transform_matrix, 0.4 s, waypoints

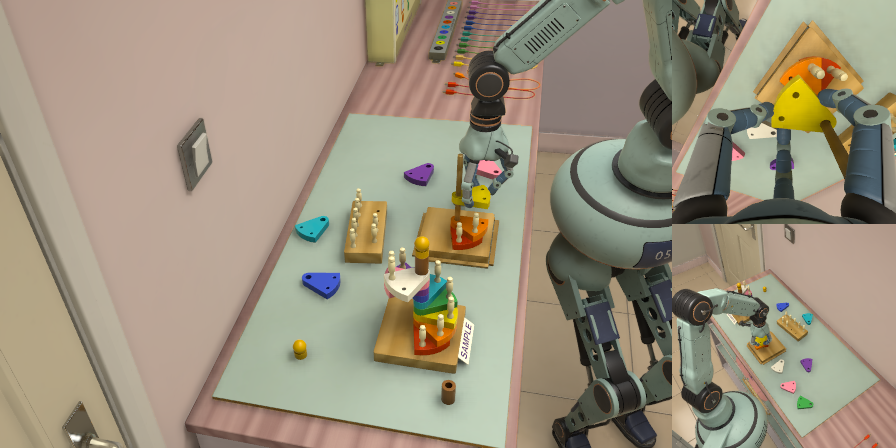R -114 -392 127, 3 -1 -100, -43 -90 0, 43, tips 0 -20 145, 43 25 146, -16 9 145. Base. Camera 905 -1017 978, -75 23 -62, 34 94 -7
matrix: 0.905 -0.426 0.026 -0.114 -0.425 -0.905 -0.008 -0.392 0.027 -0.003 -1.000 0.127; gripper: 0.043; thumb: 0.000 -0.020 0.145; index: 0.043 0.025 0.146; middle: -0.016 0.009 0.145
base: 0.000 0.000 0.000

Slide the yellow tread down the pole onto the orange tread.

matrix: 0.908 -0.418 0.029 -0.115 -0.418 -0.908 -0.017 -0.392 0.033 0.003 -0.999 0.083; gripper: 0.028; thumb: 0.000 0.001 0.134; index: 0.009 0.004 0.134; middle: 0.012 -0.003 0.127
